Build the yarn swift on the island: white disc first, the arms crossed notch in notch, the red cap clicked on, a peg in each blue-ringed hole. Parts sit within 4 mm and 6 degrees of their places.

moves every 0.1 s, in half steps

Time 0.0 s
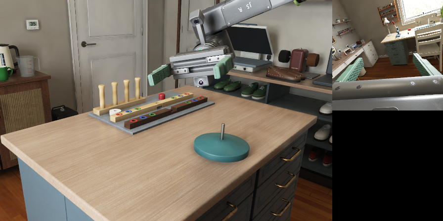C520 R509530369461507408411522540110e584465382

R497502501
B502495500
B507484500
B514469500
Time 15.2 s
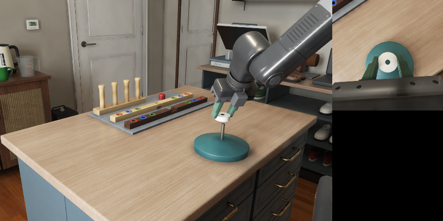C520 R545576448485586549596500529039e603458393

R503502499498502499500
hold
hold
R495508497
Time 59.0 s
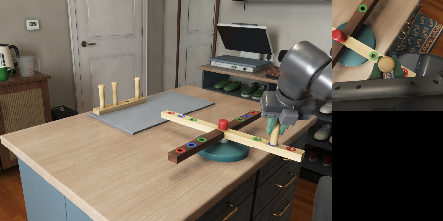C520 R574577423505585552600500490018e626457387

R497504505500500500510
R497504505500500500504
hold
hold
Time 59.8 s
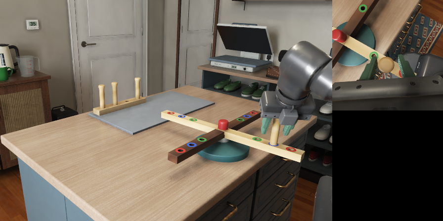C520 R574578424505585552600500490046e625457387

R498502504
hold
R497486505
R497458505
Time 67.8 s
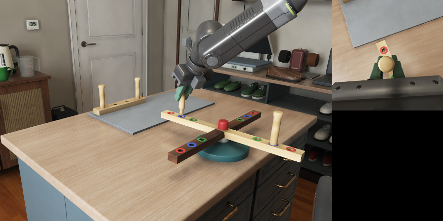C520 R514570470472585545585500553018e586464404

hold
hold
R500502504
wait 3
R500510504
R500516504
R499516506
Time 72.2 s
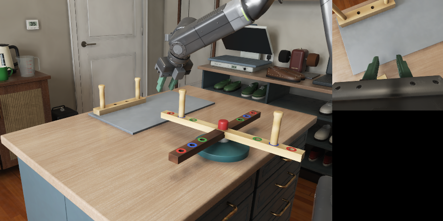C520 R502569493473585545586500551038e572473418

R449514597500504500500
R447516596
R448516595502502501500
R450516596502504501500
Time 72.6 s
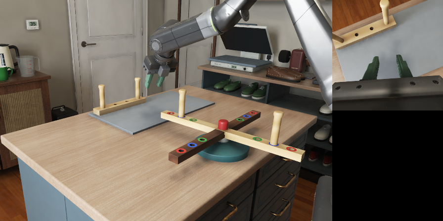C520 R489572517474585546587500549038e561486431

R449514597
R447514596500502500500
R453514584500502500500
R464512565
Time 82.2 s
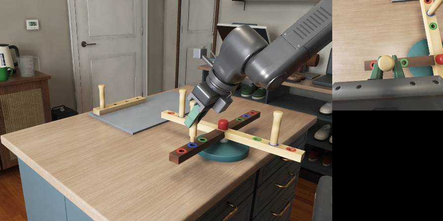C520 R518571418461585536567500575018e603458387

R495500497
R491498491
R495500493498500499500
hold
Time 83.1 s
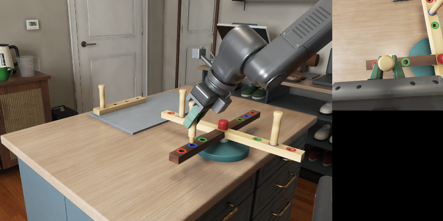C520 R518571417461585535567500574018e603458387

R505518513
R501512507
R498508504
R499508502
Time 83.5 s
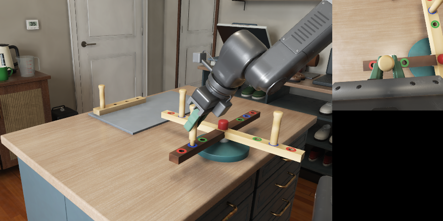C520 R518573418461585535567500575018e601458387

R499508502
R498508504
hold
hold
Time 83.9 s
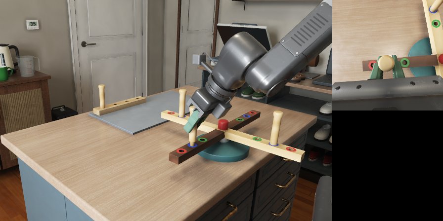C520 R518574418461585535567500575018e600458388

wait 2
R499500502
R499498502
R498498504
R498498504
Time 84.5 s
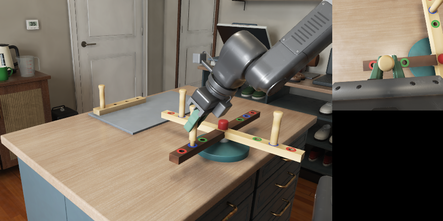C520 R518573418461585535567500575018e601458387

R498498504
R498492504
R498486504
R500490504
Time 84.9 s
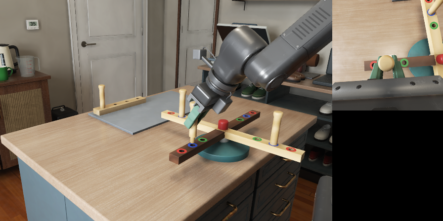C520 R518571418461585535567500575018e603458387

hold
R498502504
hold
R501502503
R510502498
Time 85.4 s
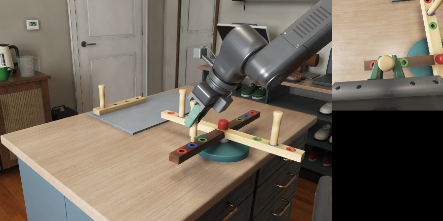C520 R519571418461585535567500575018e604458387

R520500492
R523500489
R521500493
R512502499
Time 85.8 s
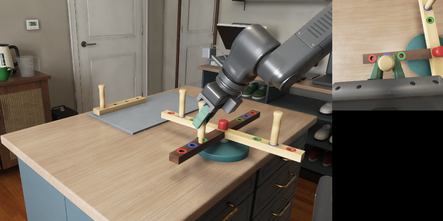C520 R523570415461585535567500575018e609457387

hold
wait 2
R499502502
hold
hold
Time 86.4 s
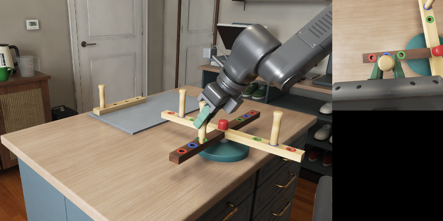C520 R524570415461585535567500575018e609457387

hold
R486504511
R473508518
R471512519
R478514514
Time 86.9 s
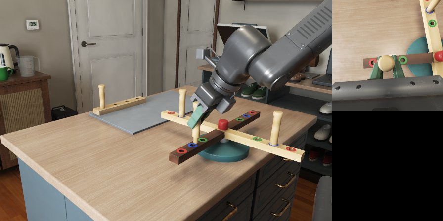C520 R519571418461585535567500574018e604458387

R489514510
R495512506
R498508504
R499508502
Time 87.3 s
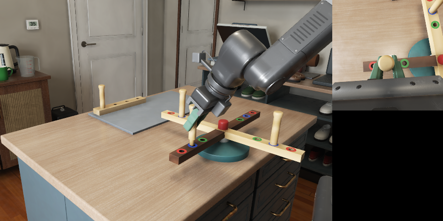C520 R518573418461585535567500574018e601458388

R499508502
R500508504
R500506504
hold
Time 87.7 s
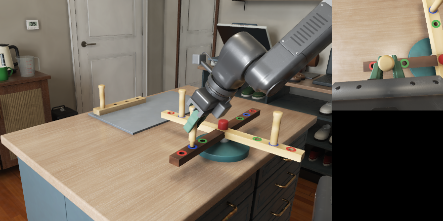C520 R518574418461585535567500575018e600458388

hold
hold
R498500504
R498498504
R499498502
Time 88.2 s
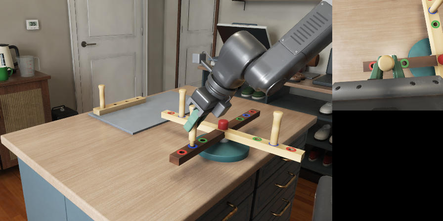C520 R518574418461585535567500575018e601458388

R499498502
R498498504
R498492504
R498486504
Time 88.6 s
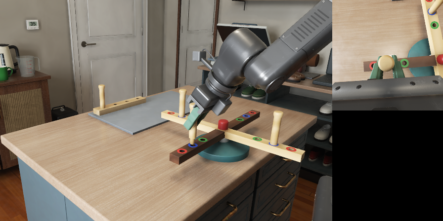C520 R518572418461585535567500575018e602458387

R498490504
hold
hold
R513500511
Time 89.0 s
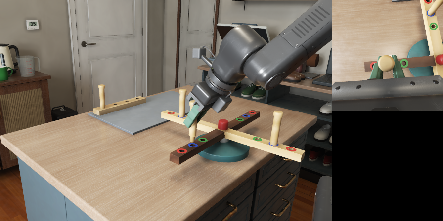C520 R518571418461585535567500575018e603458387

R526498515
R521500512
hold
R498504504500500500500
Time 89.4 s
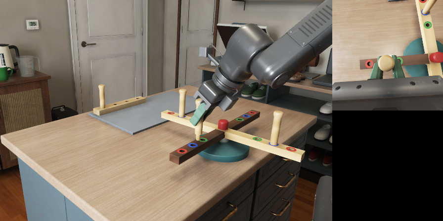C520 R522570420461585535567500575018e607457387

hold
hold
hold
R489510495
R479516488
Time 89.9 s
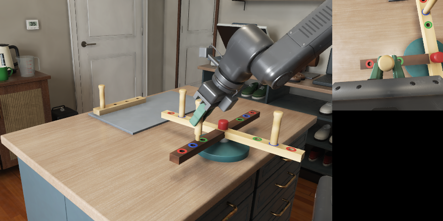C520 R521571419460585535567500575018e606457387

R482516491
R494512499
R501510503
R500508504
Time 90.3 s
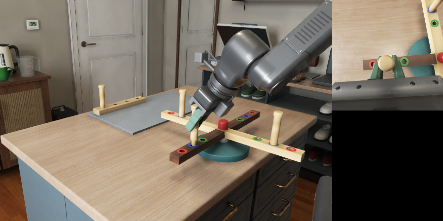C520 R519573418460585535567500575018e602458387

R498508504
R498508504
hold
hold
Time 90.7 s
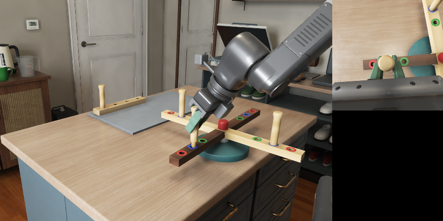C520 R519574418460585535567500575018e601458387

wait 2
R498500504
R498498504
R498498504
R499498502
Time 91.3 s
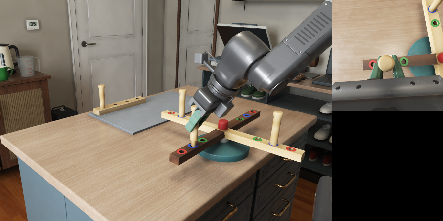C520 R519573418460585535567500575018e602458387

R499498502
R500492504
R500486504
R498490504
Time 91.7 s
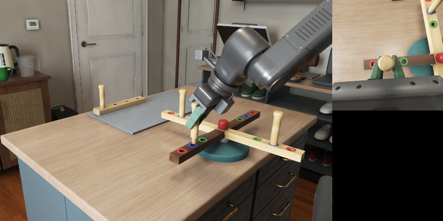C520 R519571418460585535567500575018e604458387

hold
hold
hold
R506500492
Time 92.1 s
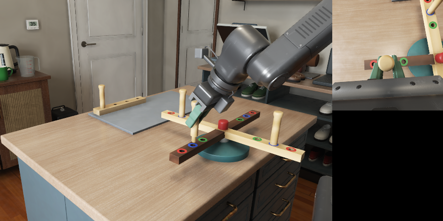C520 R519571418460585535567500575018e604458387

R511500481
R507500486
hold
hold
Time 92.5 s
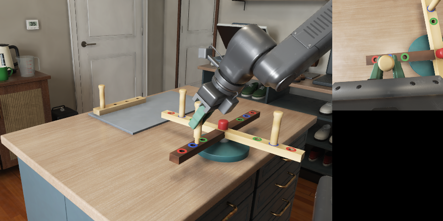C520 R521570414460585535567500575018e607457387

hold
hold
R490510517
R482518529
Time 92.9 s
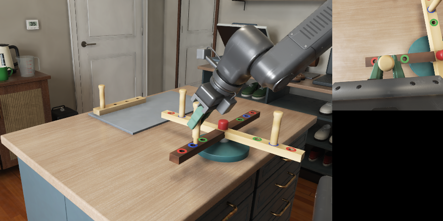C520 R519571416460585535567500575018e605457387

R484518523
R493512510
R499508502
R499508502
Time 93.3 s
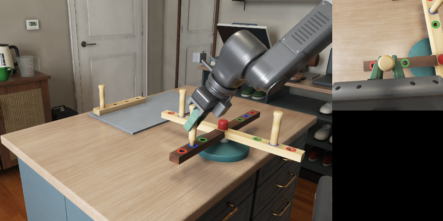C520 R518573418460585535567500575018e601458387

R498508504
R500508504
hold
R498504504
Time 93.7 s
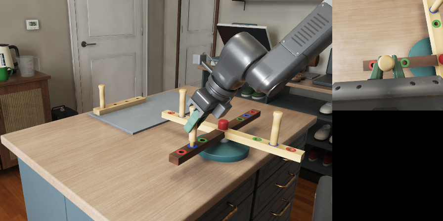C520 R518574418460585535567500575018e600458388

hold
hold
hold
R499500502
R499498502
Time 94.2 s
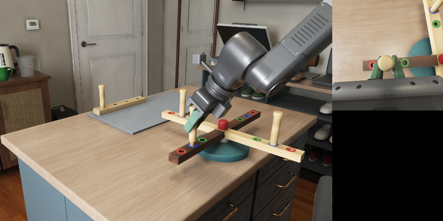C520 R518574418461585535567500575018e600458388

R498498504
hold
R498500504
R498496504
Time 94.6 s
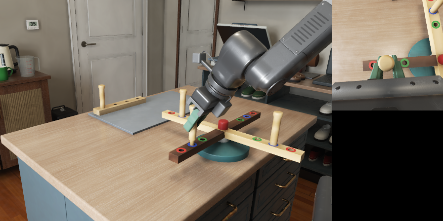C520 R518573418461585535567500575018e601458388

R499490502
R499486502
R498492504
hold
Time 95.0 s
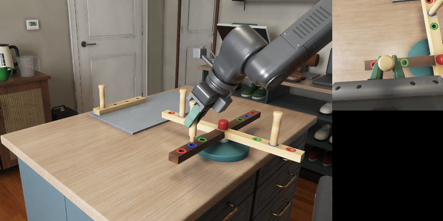C520 R518571418460585535567500575018e603458387

hold
hold
R497500496
R496498489
hold
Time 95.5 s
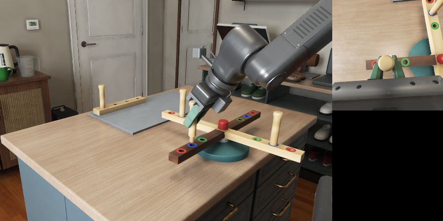C520 R518570417460585535567500575018e604458387

hold
R498502504
hold
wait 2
R505510509
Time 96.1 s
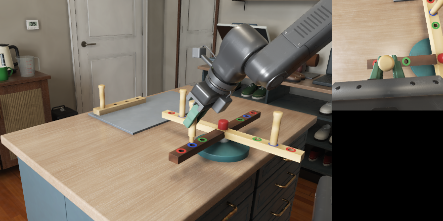C520 R518570416460585535567500575018e604458387

R507518512
R505518509
R500512504
R498508504
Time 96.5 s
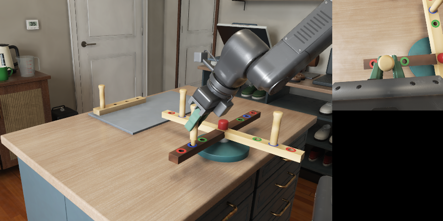C520 R519573417460585535567500575018e602458387

R498508504
R500508504
R500508504
hold
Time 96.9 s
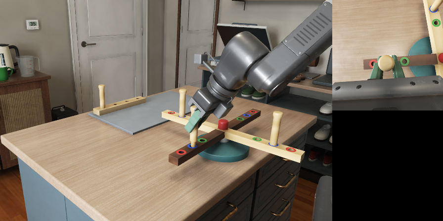C520 R519574417460585535567500575018e601458387

hold
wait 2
R498500504
R498498504
R499498502
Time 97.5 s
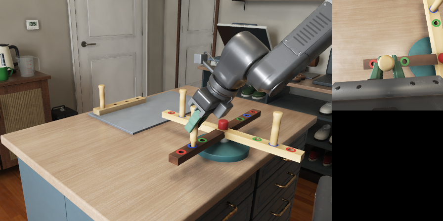C520 R519574417460585535567500575018e601458387

R499500502
R498498504
R498492504
R498486504
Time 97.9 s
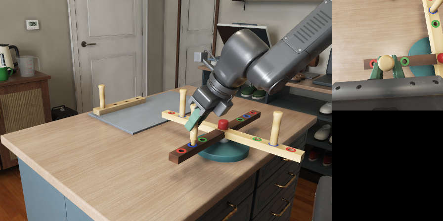C520 R519572417460585535567500575018e603458387

R500490504
hold
hold
hold
R492500498
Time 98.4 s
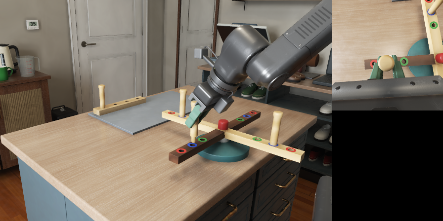C520 R519571417460585535567500575018e604458387

R489498495
R493500497
R497502501
hold
hold
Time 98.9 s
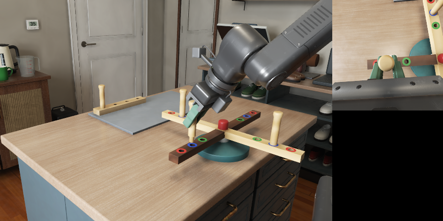C520 R517570416460585535567500575018e604458387

hold
R505510513
R508518520
R506518514
R501512507
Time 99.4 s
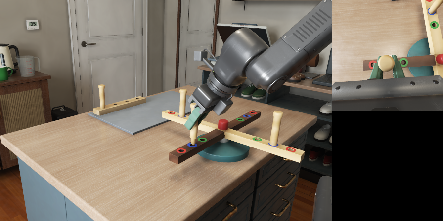C520 R519573418460585535567500575018e602458387

R498510504
R498508504
R500508504
R500508504
